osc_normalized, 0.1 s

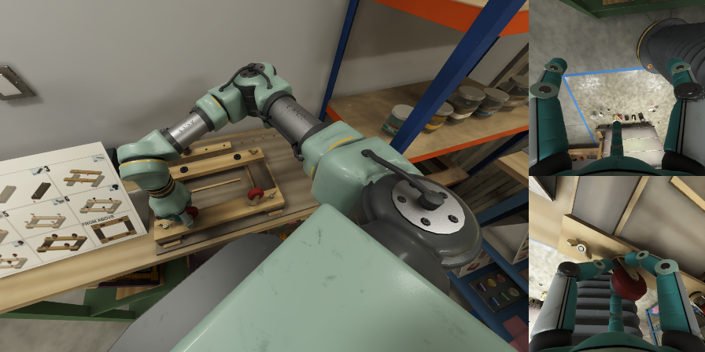R 423 -47 86, 0 0 -100, -45 -89 0, 26, tips 0 -15 143, 23 8 146, -22 10 146. L 347 397 281, 0 0 -100, 0 -100 0, 142, tips 0 82 147, 71 -41 147, -71 -41 147. Base. Head -42 52. Camera 81 -48 604, 45 -42 -79, -68 -74 0

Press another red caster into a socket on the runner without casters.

[0.000, 0.000, 0.000, 0.000, 0.000, 0.000, 0.39, 0.000, -0.010, 0.005, 0.000, 0.000, 0.000, 0.000, 0.000, 0.000, 0.000, 0.000, 0.000, 0.000, 0.000, 0.000, -1.00, 0.000, 0.000, 0.000, 0.000, 0.000, 0.000, 0.000, 0.000, 0.000, 0.000, 0.000, 0.000, 0.000, 0.000]
